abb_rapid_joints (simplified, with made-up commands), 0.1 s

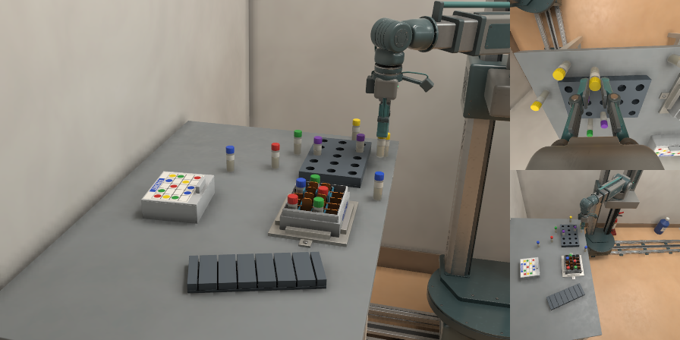R joints 48 95 43 45 0 -95 -136, 416 -406 101, 0 0 -100, 100 -3 0, 19. Torso joints 642. Base. Camera 1861 -372 635, -88 -22 -41, -24 97 0
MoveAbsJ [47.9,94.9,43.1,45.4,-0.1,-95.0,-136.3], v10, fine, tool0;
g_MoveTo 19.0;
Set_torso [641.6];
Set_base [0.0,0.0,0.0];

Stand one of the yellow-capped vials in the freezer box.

MoveAbsJ [47.2,99.1,52.3,54.6,-0.1,-99.4,-135.6], v400, fine, tool0;
g_MoveTo 14.2;
Set_base [0.0,-0.2,0.0];
